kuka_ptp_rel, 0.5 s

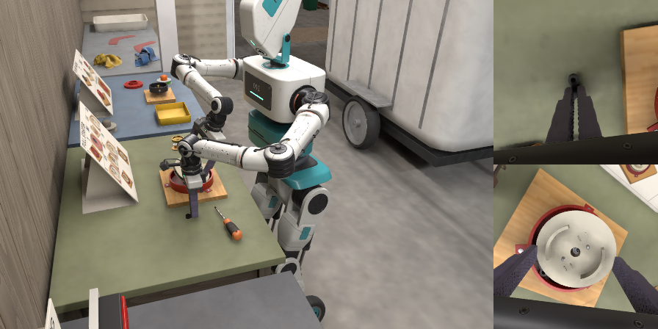R joints 102 0 -100 101 -96 97 -92, 407 5 968, 33 -27 -91, 16 -93 33, 118. L joints 78 38 -85 94 81 -88 45, 488 181 878, 0 0 -100, -18 -98 0, 7. Torso joints 377. Base. Camera 873 1316 1745, -40 -77 -50, -89 46 0

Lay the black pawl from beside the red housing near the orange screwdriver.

R: PTP_REL {A1 -1.01, A2 -2.89, A3 -1.93, A4 -3.47, A5 -0.29, A6 1.75, A7 7.82}
L: PTP_REL {A1 0.05, A2 -0.13, A3 -0.02, A4 -0.01, A5 -0.03, A6 -0.09, A7 0.10}
L: GRIP(23.9)
